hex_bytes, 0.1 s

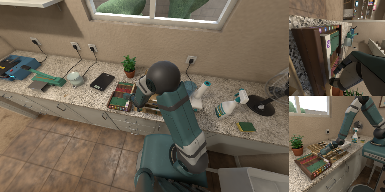R -122 679 473, 10 66 74, -99 -2 15, 7, tips 15 31 124, 15 62 125, 7 44 65. Base. Head 10 56. Camera 757, 0 83 56, 100 0 0

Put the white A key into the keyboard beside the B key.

769804781800800800EB58008008008008008008017F9833800800800800800
